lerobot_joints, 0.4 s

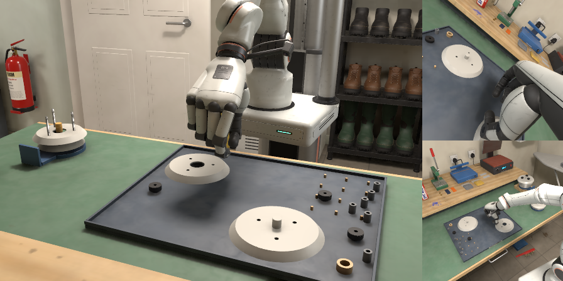R joints -13 6 121 -10 17 3, 614 141 906, 3 0 -100, 98 18 3, 21, tips 24 35 155, 24 93 156, 9 62 105, -14 57 94, -30 55 85. Torso joints 440. Base. Camera 1359 528 1263, -81 -46 -36, -50 87 0
{"j1.pos": -12.7, "j2.pos": 6.1, "j3.pos": 120.7, "j4.pos": -9.6, "j5.pos": 16.5, "j6.pos": 2.7, "grip.pos": 15, "thumb_x.pos": 23.5, "thumb_y.pos": 35.1, "thumb_z.pos": 155.3, "index_x.pos": 24.3, "index_y.pos": 92.6, "index_z.pos": 156.4, "middle_x.pos": 8.9, "middle_y.pos": 61.5, "middle_z.pos": 105.3, "ring_x.pos": -13.7, "ring_y.pos": 57.4, "ring_z.pos": 93.8, "little_x.pos": -30.4, "little_y.pos": 55.5, "little_z.pos": 84.8, "t1.pos": 440.4, "forward.pos": 0.0, "left.pos": 0.0, "turn_left.pos": 0.0}

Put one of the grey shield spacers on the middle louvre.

{"j1.pos": -24.7, "j2.pos": 11.6, "j3.pos": 115.7, "j4.pos": -30.6, "j5.pos": 19.1, "j6.pos": 29.4, "grip.pos": 12, "thumb_x.pos": 24.1, "thumb_y.pos": 39.3, "thumb_z.pos": 154.7, "index_x.pos": 24.5, "index_y.pos": 93.2, "index_z.pos": 156.3, "middle_x.pos": 8.9, "middle_y.pos": 61.9, "middle_z.pos": 104.9, "ring_x.pos": -14.7, "ring_y.pos": 57.4, "ring_z.pos": 93.5, "little_x.pos": -29.6, "little_y.pos": 55.6, "little_z.pos": 84.7, "t1.pos": 440.5, "forward.pos": 0.0, "left.pos": 0.0, "turn_left.pos": 0.0}
